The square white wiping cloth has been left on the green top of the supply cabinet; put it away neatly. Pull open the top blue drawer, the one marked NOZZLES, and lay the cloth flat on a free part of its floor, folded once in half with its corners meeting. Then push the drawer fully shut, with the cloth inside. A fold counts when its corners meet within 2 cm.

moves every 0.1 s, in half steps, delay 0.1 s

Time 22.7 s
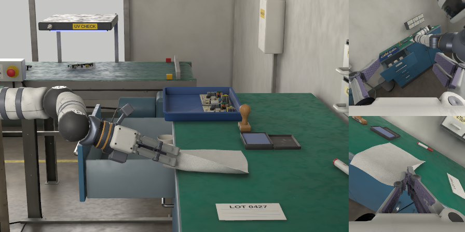C515 R497611565592536518532462413002e425592620 L294560694593511465464541416120e194570668

R516474521484498507500
R521466530480498508500
R517468528482498509500
R513480519487498504500
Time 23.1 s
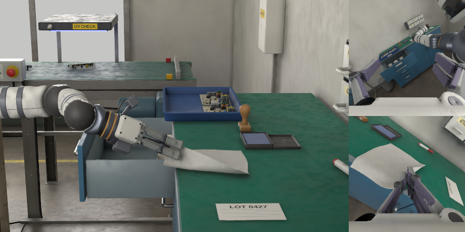C515 R500606570590542515535455418002e425591624 L294560694593511465464541416120e194570668

R505492505
hold
hold
hold
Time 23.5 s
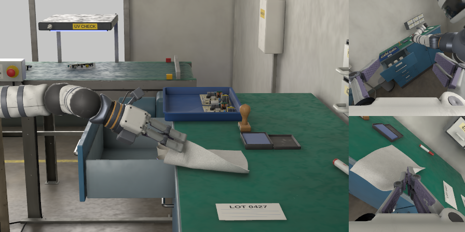C515 R501604571589543514536452420002e425591625 L294560694593511465464541416120e194570668

R502486521492492500500
R504472542482486501500
R504464554475482501500
R505466550475480501500
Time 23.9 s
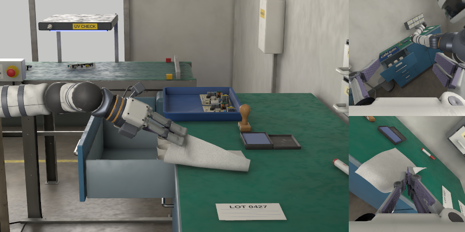C515 R502600577588546516542444428002e425591628 L294560694593511465464541416120e194570668

R504480533484486501500
R502492513
hold
hold
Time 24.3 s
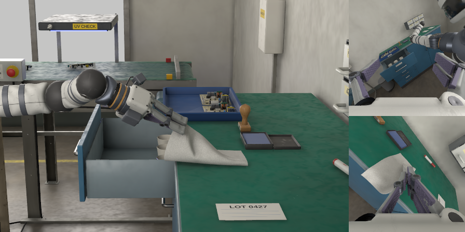C515 R502597582586547518546440435002e424590629 L294560694593511465464541416120e194570668

R500500500
R499502506496498497500
R496508524484492489500
R492518543469486482500
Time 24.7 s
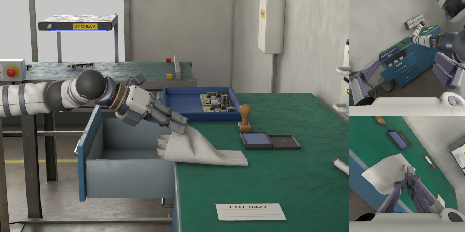C515 R502597583588545518546436439002e424590632 L294560694593511465464541416120e194570668

R490528553461484480500
R489532547464484485500
R493522527477490492500
hold
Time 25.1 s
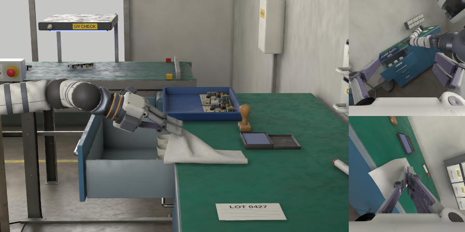C515 R500603592591539517542419459002e421592643 L294560694593511465464541416120e194570668

hold
R500500500
hold
R500502502
R494514511492498500500
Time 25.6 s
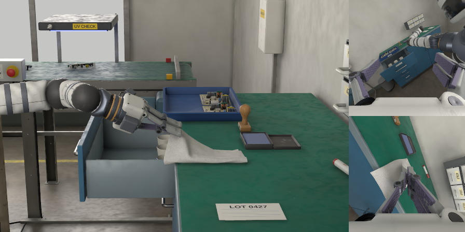C515 R500603592591539517542419460002e421592644 L294560694593511465464541416120e194570668

R490528521486498501500
R487536524484502501500
R488540522486504501500
R487542518487508502500
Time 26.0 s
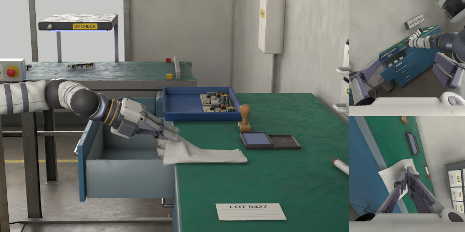C515 R498609596591540512542415468002e418593651 L294560694593511465464541416120e194570668

R487540516489510504500e481504537
R492526511
hold
hold
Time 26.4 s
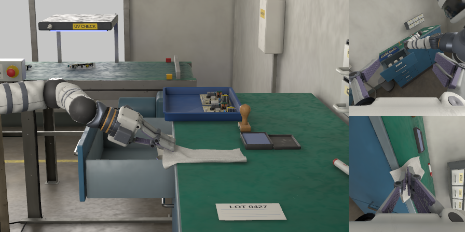C515 R496615598590542506542414470002e416594656 L294560694593511465464541416120e194570668

hold
hold
R502496498500500500514
R503494496
R502494498
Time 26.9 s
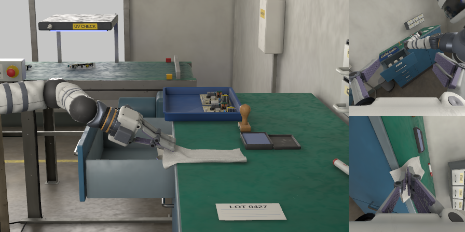C515 R496614598590543506542414470002e416594656 L294560694593511465464541416120e194570668

R498496500500500500519
R484498499
R465500500500500500522
R455500500
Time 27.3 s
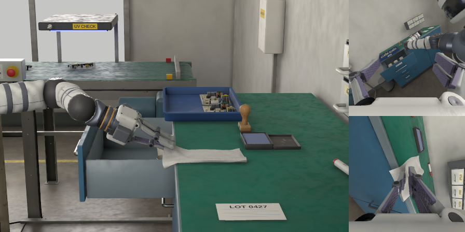C515 R493614598590542506542414470023e415594657 L294560694593511465464541416120e194570668

R455502500
R472502499500500500500
hold
hold
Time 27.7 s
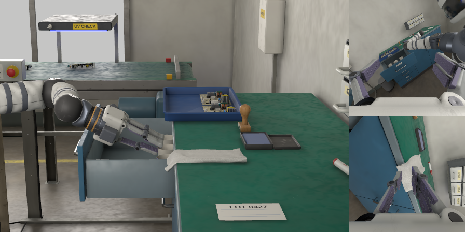C515 R487614598590542506542414470024e414594659 L294560694593511465464541416120e194570668

hold
R498502498533512496503e503478494
R497504495564526494505
R496506491583532491500
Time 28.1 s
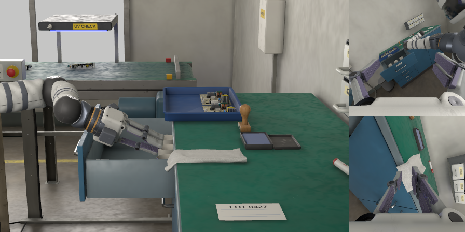C515 R487614597592539507537422449026e414591658 L294560694593511465464541416120e194571668

R495506493583532491506e502456488
R495508493585534491500
R495508493583532493500
R497510493583530493500e498456487
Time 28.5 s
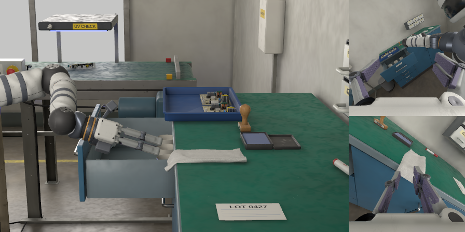C515 R486616596595529506517463408032e415583656 L294560694593511465464541416120e194569668

R498508491584530495504e499454482
R500506492586528496500e500458478
R499506494586524498500e504474478
R501510494588522498500e506498487
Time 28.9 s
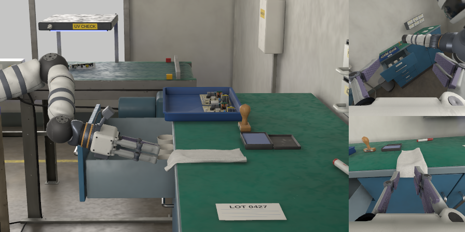C515 R485617594597524503497522402036e415575652 L294560694593511465464541416120e194570668

R503506494588520498504e505506495
R503508494590520498500e506504491
R501508494588520498500e506506489
R501508494588518498500e507510493
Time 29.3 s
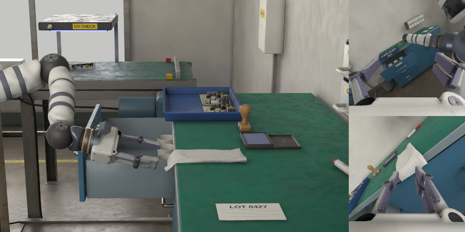C515 R486619593598520503486574434040e416576650 L294560694593511465464541416120e194570668

R501508494588518498504e505510495
R503508493588518498500e505506493
R503506494582518499500e503504494
R501502496553512500500
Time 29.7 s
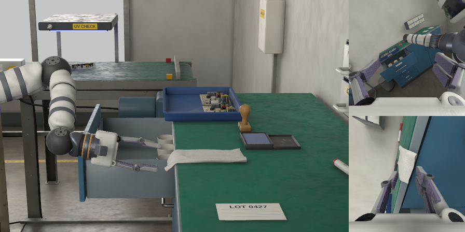C515 R486620592598518502483598490044e417577649 L294560694593511465464541416120e194570668

R500502498522506500500
R500500500
hold
hold
R518506499
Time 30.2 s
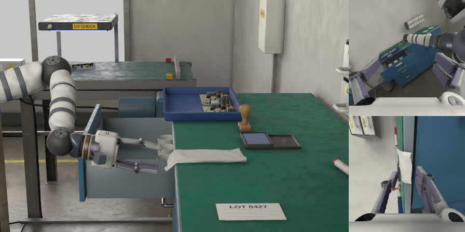C515 R486621592598518501482598500044e417577649 L294560694593511465464541416120e194570668

R537510499
R547510499
R543502500500500500500
R524492500
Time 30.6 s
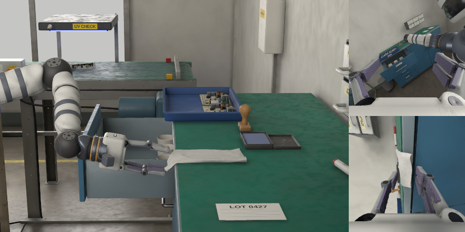C515 R493622592598517501483598500044e418579647 L294560694593511465464541416120e194570668

R506484499500500500493
R494480499
R492480499
R494488499
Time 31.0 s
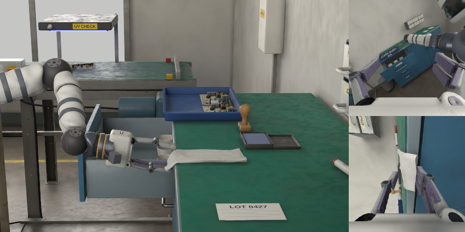C515 R495619592598518501482598500044e418578648 L294560694593511465464541416120e194570668

R498494500
hold
R500500500500500500487
hold
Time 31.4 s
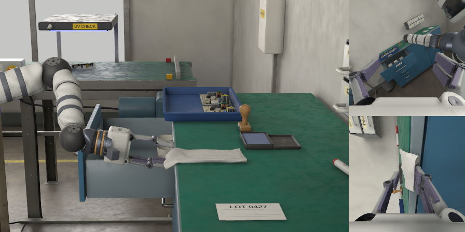C515 R494618592598518501482598500033e418578648 L294560694593511465464541416120e194570668

R500502500
hold
R500500500500500500488
R500500500
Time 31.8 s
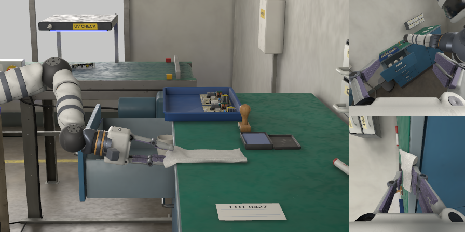C515 R494618592598518501482598500020e418578648 L294560694593511465464541416120e194570668

hold
hold
R502502500
R506504501
R508506500
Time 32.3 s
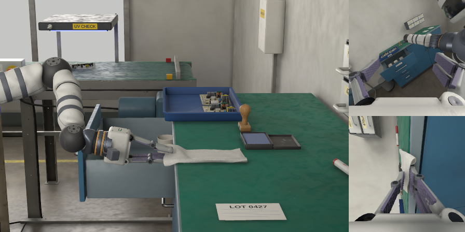C515 R494618592598518501482598500012e418578648 L294560694593511465464541416120e194570668

R506504499
hold
hold
R500500500500500500494
R500500500500500500494
R500500500500500500494
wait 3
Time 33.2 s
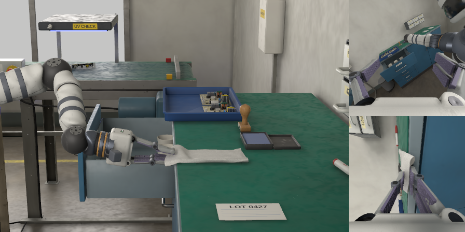C515 R495619592598518501482598500012e418578647 L294560694593511465464541416120e194570668

hold
R500500500500500500495
hold
hold
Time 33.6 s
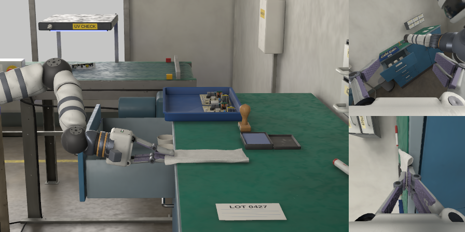C515 R495619592598518501482598500002e418578647 L294560694593511465464541416120e194570668

hold
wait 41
R495476503500498510500
R491452506500496520500
R488434510500494524500e479468525
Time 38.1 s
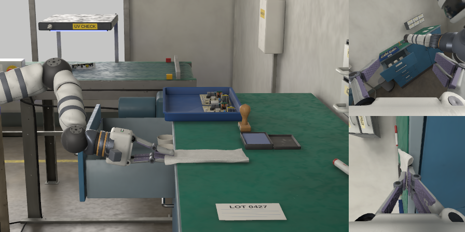C515 R495616592598522502478598500002e416577650 L294560694593511465464541416120e194570668

R486430512498494524500
R485424517498490520500
R483416527499486518500
R482412533500482512500
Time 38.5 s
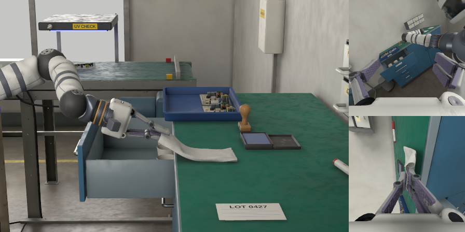C515 R492601595593537507463593497002e413571653 L294560694593511465464541416120e194570668

R480410541499480508500e495494505
R474414554499476508500e495496507
R469424567499474508500e490490512
R465440581499472508500e475478526
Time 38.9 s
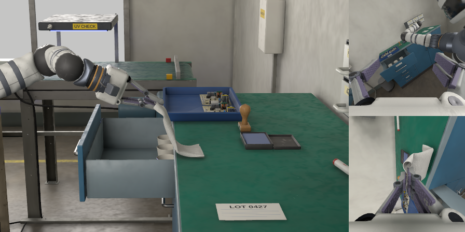C515 R487584604588544519457590490002e411569655 L294560694593511465464541416120e194570668

R460456592497472506500e463472536
R454472603497472506500
R452482605497474506500
R454488607497474507500e444480549
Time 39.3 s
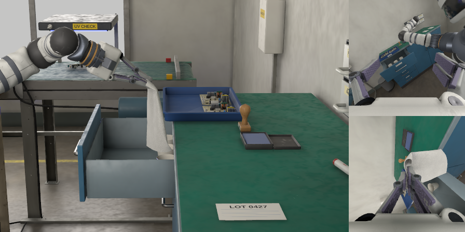C515 R478576622581549533455587481002e403565664 L294560694593511465464541416120e194570668

R455492608499474508500e433466544
R457496610499472506500e431468540
R461502611497470506500e431470534
R467512612495468505500e442484530
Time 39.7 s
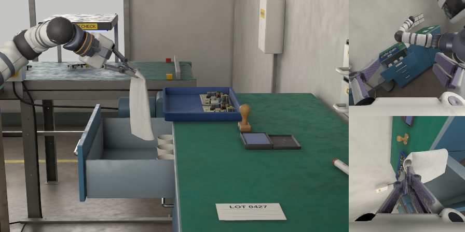C515 R469574644572552545456585472002e389560673 L294560694593511465464541416120e194570668

R473518613495468505500
R479528610497466504500
R484534609497466504500
R488540608498466502500
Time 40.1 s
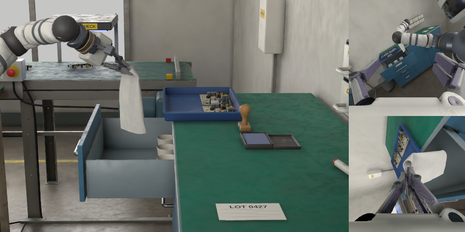C515 R464579666559556558461583460003e381561678 L294560694593511465464541416120e194570668

R490542608496464501500
R493542604498466502500
R490542606498464502500
R490542606498466502500
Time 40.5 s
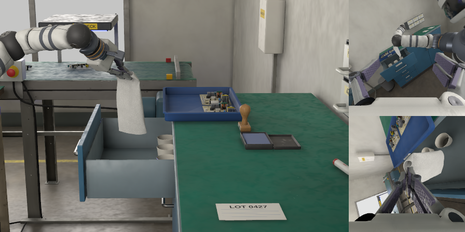C515 R462587688544558569471581450003e379565681 L294560694593511465464541416120e194570668

R492544606498466500500
R492544606498466500500
R493544604498466500500
R493542602498468502500
